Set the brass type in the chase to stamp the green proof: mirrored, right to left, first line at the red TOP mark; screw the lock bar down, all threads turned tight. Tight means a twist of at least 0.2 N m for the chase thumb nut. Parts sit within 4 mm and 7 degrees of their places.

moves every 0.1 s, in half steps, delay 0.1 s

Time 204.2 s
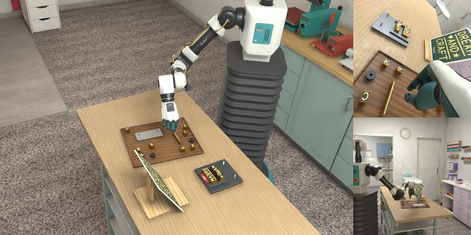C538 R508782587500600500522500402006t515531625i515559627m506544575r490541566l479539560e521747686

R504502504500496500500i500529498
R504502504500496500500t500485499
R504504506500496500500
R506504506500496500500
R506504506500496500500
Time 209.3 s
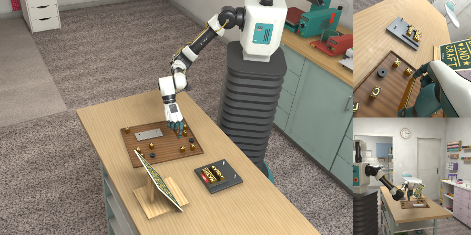C538 R512784589500600500533500406051t515501625i514591625m506544563r490541557l478541551e521747688

R490488449500524500500
R496496470500514502500
R499496488
hold
hold
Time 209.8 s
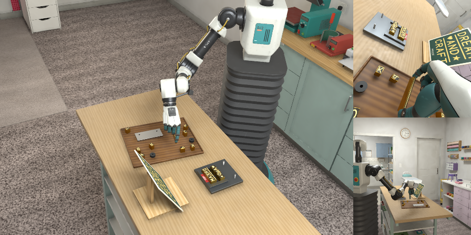C538 R510782579500600500519500402052t515501625i514591625m506545563r490542556l478541551e528750677

hold
B501501502
Rt500534497i504466496r500501500 B508504512
B519510528
B529516544
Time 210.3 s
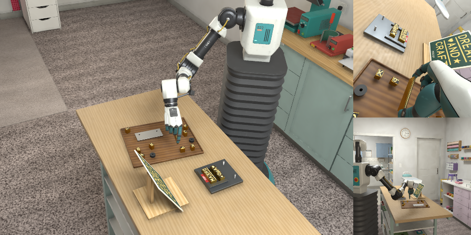C538 R513781576500600499521499402052t514501625i515591625m506545563r490543556l478541551e528751674

B536521554
B538522558
B536520554
Rt504534497i501466496 B529517545
B519511529
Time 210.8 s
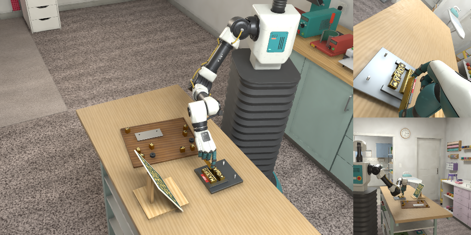C538 R548782536499600501540501408052t513501624i517591626m506545563r490543556l478541551e542751638

B508504513
hold
hold
hold
hold
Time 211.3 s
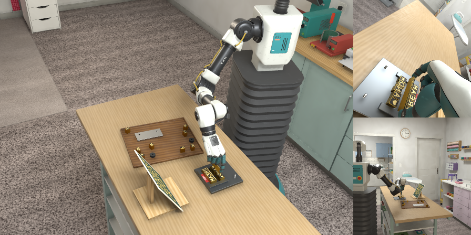C538 R553782532500600500543500410052t514501624i516591625m506545563r490543556l478541551e546750630

hold
R506496500500500500500
hold
Rt504535497
hold
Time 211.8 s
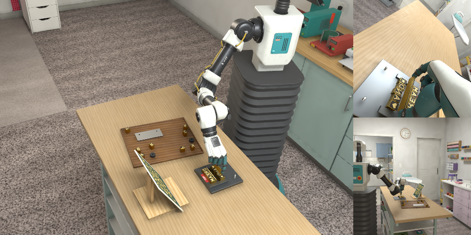C538 R554782531500600500543500410052t514501624i516591625m506545563r490543556l478541551e547751629

hold
R510500505504500502500
R523504510512498505500
R529510512517498509500
R529516512517498509500
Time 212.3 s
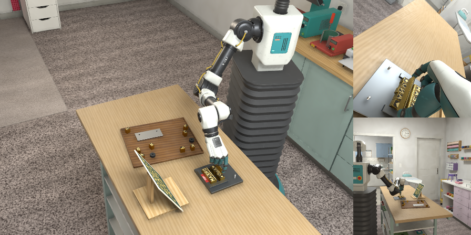C538 R556783532498600505544506410052t516501625i516591625m506545563r490543556l478541551e549751628

R521522510510498505500
R511528507506500504500
R502526504
R502520502500500500500t501535497
R502510500
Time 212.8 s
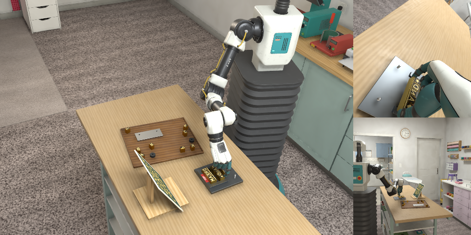C538 R559790534494599512543514411052t516501625i516591625m506545563r490543556l478541551e557755626

R504502496
R506498494
R506496496
R504496498498500500500
R502496502496500498500
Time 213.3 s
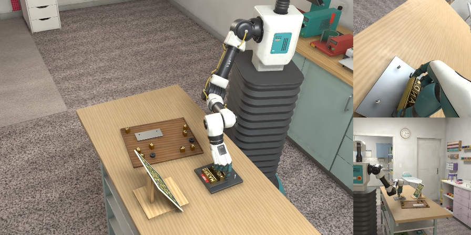C538 R560791533494599512544514411052t516501625i516591625m506545563r490543556l478541551e559755625

R500498506494500496500
R500500506490500495500
R498502506488500495500
R499504508485500493500
R499506508488500495500
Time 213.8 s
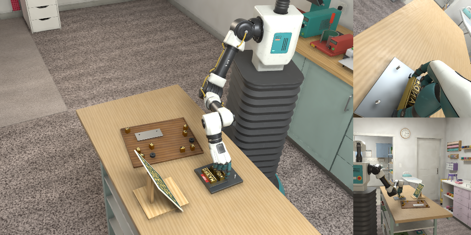C538 R560791533497600504544505410052t516501625i516591625m506545563r490543556l478541551e556755629

R498506506492500497500
hold
R496504502
R492506501
R486506497
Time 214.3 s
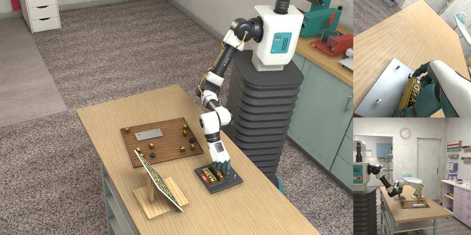C538 R559792533500600499544500410052t516501625i516591625m506545563r490543556l478541551e552755633

R482506495
R479504494t500535497
R484502495
R488500497
R494500498
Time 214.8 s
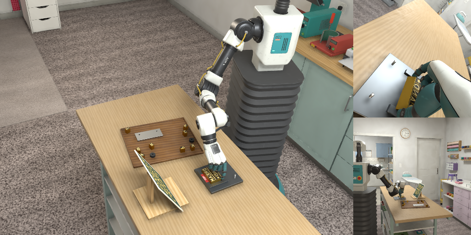C538 R555792532500600500544500410052t517501625i516591625m506545563r490543556l478541551e551754631

hold
Rt498535497
hold
hold
hold
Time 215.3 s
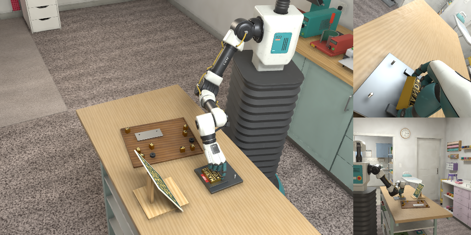C538 R555792532500600500544500410052t516501625i517591626m506545563r490543556l478541551e550753631

R500500502
R504500504
R512500505
R519500509
R523500510t503535497
R523500510
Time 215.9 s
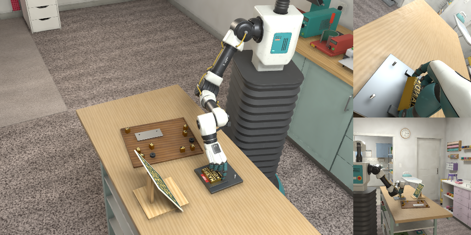C538 R556792532500600500544500410052t512501624i516591625m506545563r490543556l478541551e551754632

R517500507t507535497
R510498505
R506492504
R504482502
R502470502
